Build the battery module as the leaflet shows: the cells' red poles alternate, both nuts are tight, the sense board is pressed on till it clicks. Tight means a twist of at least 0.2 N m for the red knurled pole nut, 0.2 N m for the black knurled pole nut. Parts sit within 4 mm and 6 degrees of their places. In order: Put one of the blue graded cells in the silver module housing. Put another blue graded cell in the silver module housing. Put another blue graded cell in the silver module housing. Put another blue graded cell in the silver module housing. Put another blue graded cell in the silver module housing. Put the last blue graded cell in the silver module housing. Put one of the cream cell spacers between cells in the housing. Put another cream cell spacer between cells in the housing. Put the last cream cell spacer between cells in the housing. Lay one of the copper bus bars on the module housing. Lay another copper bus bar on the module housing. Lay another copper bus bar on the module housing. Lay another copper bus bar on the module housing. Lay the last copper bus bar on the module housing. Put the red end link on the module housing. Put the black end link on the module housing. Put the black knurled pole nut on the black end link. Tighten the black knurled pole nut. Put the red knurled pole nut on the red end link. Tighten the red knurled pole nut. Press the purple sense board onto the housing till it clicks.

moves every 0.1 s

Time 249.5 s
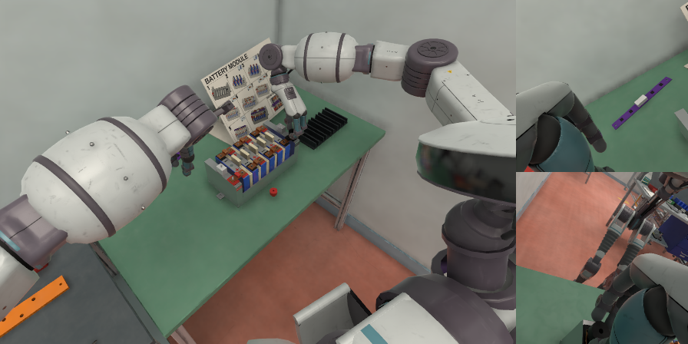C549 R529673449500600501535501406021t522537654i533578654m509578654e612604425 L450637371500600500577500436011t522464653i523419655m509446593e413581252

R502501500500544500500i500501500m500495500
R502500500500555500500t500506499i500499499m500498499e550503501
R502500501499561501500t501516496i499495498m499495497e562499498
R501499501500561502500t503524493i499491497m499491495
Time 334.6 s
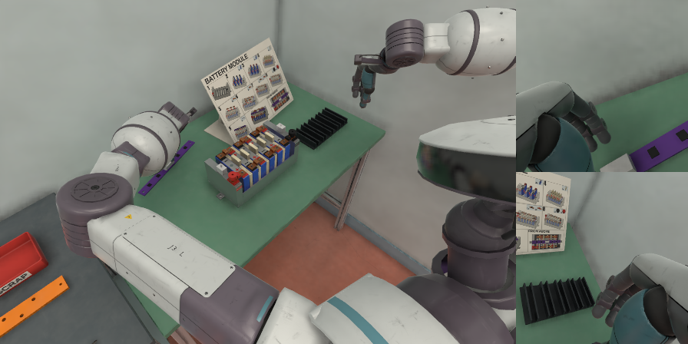C549 R581637444500600500504500600031t521532654i534584655m509584655e694582397 L410698442500600500589500454040t521472653i534412655m509412654e429610318

R499499501 L499500500
hold
hold
L500502500i500501500
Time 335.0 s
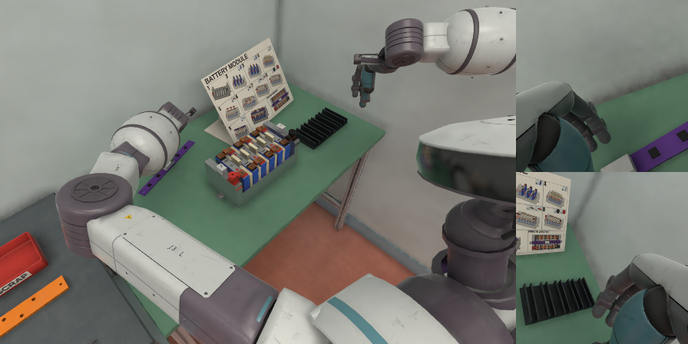C549 R581637445500600500504500600031t521532654i534584655m509584655e694581397 L410698442500600500589500454040t521472653i534412655m509412654e429610318

L501512501
L501523501500500499500t500495500i500503500m500502500
L501526501t500499500i500501500m500501500
L500521500t500498500i500501500
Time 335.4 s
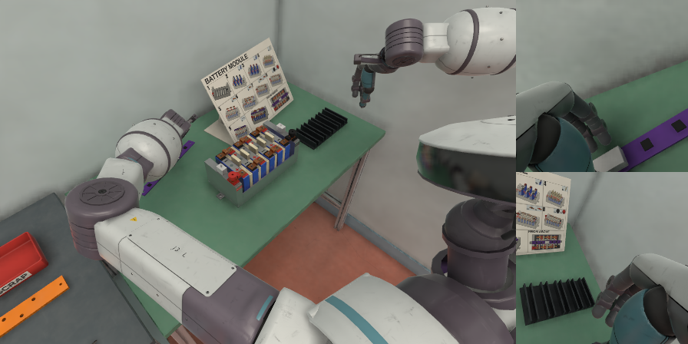C549 R581637445500600500504500600031t521532654i534584655m509584655e694582397 L410706442501600499589499454036t522470653i534414655m509413654e430614319

L500511500t500493499i500505499m500504499
Lt500501500i500501500m501500500
L500500500t500502500i500499500m500501500
hold
